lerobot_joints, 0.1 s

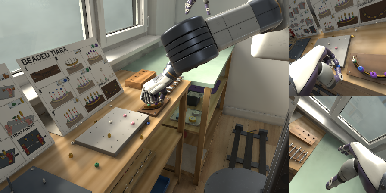R joints 117 78 -92 134 -99 84 -123, 431 -281 356, 0 0 -100, 100 0 0, 96, tips 15 -12 123, 21 106 124, 4 106 125, -13 107 122, -28 104 102. L joints 72 61 -107 130 26 -85 123, 435 267 63, 5 -7 -100, -78 -63 1, 0, tips 18 -35 106, 19 -56 108, 7 -44 65, -10 -41 58, -22 -41 53. Torso joints 706. Base. Camera 113 969 475, 41 -80 -44, -89 -45 -1
{"right_j1.pos": 117.5, "right_j2.pos": 77.5, "right_j3.pos": -91.8, "right_j4.pos": 134.3, "right_j5.pos": -99.2, "right_j6.pos": 83.5, "right_j7.pos": -122.7, "right_grip.pos": 100, "right_thumb_x.pos": 14.9, "right_thumb_y.pos": -12.0, "right_thumb_z.pos": 123.1, "right_index_x.pos": 21.1, "right_index_y.pos": 105.7, "right_index_z.pos": 124.2, "right_middle_x.pos": 3.9, "right_middle_y.pos": 106.3, "right_middle_z.pos": 125.3, "right_ring_x.pos": -12.5, "right_ring_y.pos": 106.7, "right_ring_z.pos": 121.6, "right_little_x.pos": -28.1, "right_little_y.pos": 104.4, "right_little_z.pos": 102.2, "left_j1.pos": 72.0, "left_j2.pos": 61.0, "left_j3.pos": -106.8, "left_j4.pos": 130.1, "left_j5.pos": 26.0, "left_j6.pos": -85.5, "left_j7.pos": 123.0, "left_grip.pos": 0, "left_thumb_x.pos": 17.8, "left_thumb_y.pos": -34.9, "left_thumb_z.pos": 105.8, "left_index_x.pos": 19.0, "left_index_y.pos": -56.5, "left_index_z.pos": 108.0, "left_middle_x.pos": 6.8, "left_middle_y.pos": -44.0, "left_middle_z.pos": 64.6, "left_ring_x.pos": -10.1, "left_ring_y.pos": -41.4, "left_ring_z.pos": 57.9, "left_little_x.pos": -21.7, "left_little_y.pos": -40.8, "left_little_z.pos": 52.6, "t1.pos": 706.2, "forward.pos": 0.0, "left.pos": 0.0, "turn_left.pos": 0.0}

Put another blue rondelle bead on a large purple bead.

{"right_j1.pos": 117.5, "right_j2.pos": 77.5, "right_j3.pos": -91.8, "right_j4.pos": 134.3, "right_j5.pos": -99.2, "right_j6.pos": 83.5, "right_j7.pos": -122.7, "right_grip.pos": 100, "right_thumb_x.pos": 14.9, "right_thumb_y.pos": -12.0, "right_thumb_z.pos": 123.1, "right_index_x.pos": 21.1, "right_index_y.pos": 105.6, "right_index_z.pos": 124.3, "right_middle_x.pos": 3.9, "right_middle_y.pos": 106.3, "right_middle_z.pos": 125.3, "right_ring_x.pos": -12.6, "right_ring_y.pos": 106.7, "right_ring_z.pos": 121.6, "right_little_x.pos": -28.1, "right_little_y.pos": 104.3, "right_little_z.pos": 102.2, "left_j1.pos": 73.3, "left_j2.pos": 60.7, "left_j3.pos": -107.4, "left_j4.pos": 131.4, "left_j5.pos": 24.6, "left_j6.pos": -81.2, "left_j7.pos": 115.9, "left_grip.pos": 0, "left_thumb_x.pos": 18.5, "left_thumb_y.pos": -37.5, "left_thumb_z.pos": 104.6, "left_index_x.pos": 19.5, "left_index_y.pos": -53.0, "left_index_z.pos": 106.3, "left_middle_x.pos": 6.8, "left_middle_y.pos": -44.0, "left_middle_z.pos": 65.3, "left_ring_x.pos": -10.2, "left_ring_y.pos": -41.5, "left_ring_z.pos": 57.7, "left_little_x.pos": -21.3, "left_little_y.pos": -40.9, "left_little_z.pos": 52.5, "t1.pos": 706.1, "forward.pos": 0.0, "left.pos": -0.1, "turn_left.pos": 0.0}
